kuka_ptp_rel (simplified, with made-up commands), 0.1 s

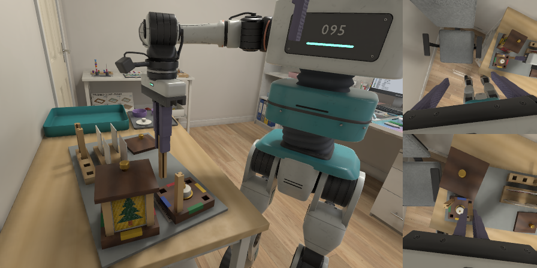R joints 81 58 -82 110 -94 92 71, 429 -269 174, 0 0 -100, -33 -94 0, 15. L joints 132 16 -103 79 -50 98 -119, 437 60 442, 0 0 -100, 0 -100 0, 128. Torso joints 401. Base. Camera 785 76 428, -76 -50 -40, -57 82 7

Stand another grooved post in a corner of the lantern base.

R: PTP_REL {A1 -0.91, A2 -0.04, A3 -0.64, A4 -0.11, A5 -0.94, A6 -1.19, A7 0.01}
R: GRIP(0.0)
L: PTP_REL {A1 0.02, A2 -0.02, A3 0.01, A4 0.06, A5 0.01, A6 -0.03, A7 0.06}
